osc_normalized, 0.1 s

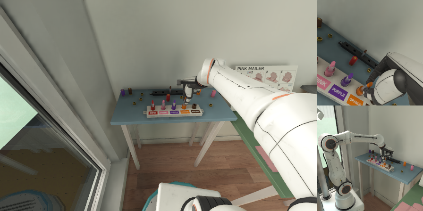R 561 76 85, 5 2 -100, 98 17 5, 1, tips 21 49 176, 23 79 178, 9 64 89, -14 61 80, -31 59 72. Base. Camera 23 168 515, 73 10 -67, 13 -99 0

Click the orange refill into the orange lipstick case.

[0.001, -0.001, -0.028, 0.000, 0.000, 0.000, 1.00, 0.000, 0.000, 0.000, 0.000, 0.000, 0.000, 0.000, 0.000, 0.000, 0.000, 0.000, 0.000, 0.000, 0.000, 0.000, 0.000, 0.000, 0.000]
